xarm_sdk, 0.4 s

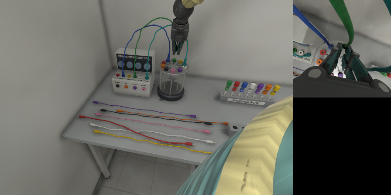R 840 -238 279, 35 -15 -93, -41 -91 0, 12. Base. Camera 134 133 602, 73 -20 -66, -27 -96 -1
arm.set_servo_cartesian([840.4, -238.0, 278.5, -179.8, -22.2, -24.2])
arm.set_gripper_position(93)
base.move(0.0, 0.0, 0.0)

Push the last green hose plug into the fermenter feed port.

arm.set_servo_cartesian([840.2, -235.1, 244.7, -179.3, -22.3, -24.0])
arm.set_gripper_position(53)
